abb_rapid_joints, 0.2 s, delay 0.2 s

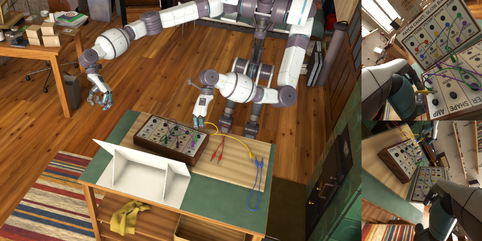R joints 78 54 -66 40 122 -66 -119, 831 -630 1004, 49 -8 -87, 16 99 0, 35, tips 23 20 140, 23 96 141, 9 54 93. L joints 56 6 -56 93 6 -100 58, 697 -116 962, -1 10 -99, -99 -12 -1, 0, tips 24 -43 133, 28 -70 136, 9 -55 79. Torso joints 553. Base. Camera 1869 211 2044, -71 -26 -66, -38 92 4
T_ROB_R: MoveAbsJ [78.3,53.9,-66.1,40.5,122.0,-66.3,-119.0], vmax, fine, tool0;
T_ROB_R: g_MoveTo 34.9;
T_ROB_R: Set_thumb [22.8,19.9,139.8];
T_ROB_R: Set_index [23.0,96.3,141.2];
T_ROB_R: Set_middle [8.7,54.0,92.8];
T_ROB_L: MoveAbsJ [55.9,6.2,-56.2,93.3,5.6,-100.1,57.6], vmax, fine, tool0;
T_ROB_L: g_MoveTo 0.0;
T_ROB_L: Set_thumb [23.9,-43.1,133.0];
T_ROB_L: Set_index [27.9,-69.7,135.9];
T_ROB_L: Set_middle [8.8,-55.5,78.8];
Set_torso [553.1];
Set_base [0.0,0.0,0.0];

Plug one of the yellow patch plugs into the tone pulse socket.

T_ROB_R: MoveAbsJ [78.3,54.0,-66.1,40.6,122.0,-66.3,-118.9], vmax, fine, tool0;
T_ROB_R: Set_thumb [22.6,19.5,139.7];
T_ROB_R: Set_index [22.9,96.2,141.1];
T_ROB_R: Set_middle [8.8,54.0,92.9];
T_ROB_L: MoveAbsJ [65.6,-0.5,-66.7,80.7,7.5,-95.5,40.8], vmax, fine, tool0;
T_ROB_L: Set_thumb [26.8,-63.0,122.0];
T_ROB_L: Set_index [31.2,-49.8,122.8];
T_ROB_L: Set_middle [8.8,-55.6,79.2];
Set_base [-0.1,-0.1,0.0];
